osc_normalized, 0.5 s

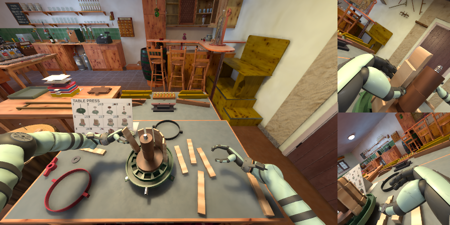R 424 -226 141, 1 99 -17, 100 -1 2, 43, tips 13 12 104, 20 67 105, 5 66 105. L 486 194 178, -48 -88 -4, -87 48 -9, 25, tips 13 -21 104, 20 -58 105, 6 -58 104. Base. Head 0 32. Camera 122 0 632, 79 0 -62, 0 -100 0

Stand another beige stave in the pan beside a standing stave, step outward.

[0.000, 0.000, 0.000, 0.000, 0.000, 0.000, -0.06, 0.000, 0.000, 0.000, 0.000, 0.000, 0.000, 0.000, 0.000, 0.000, -0.031, 0.022, -0.060, 0.026, 0.013, -0.001, 0.75, 0.000, 0.000, 0.000, 0.000, 0.000, 0.000, 0.000, 0.000, 0.000, 0.000, 0.000, 0.000, 0.000, 0.000]
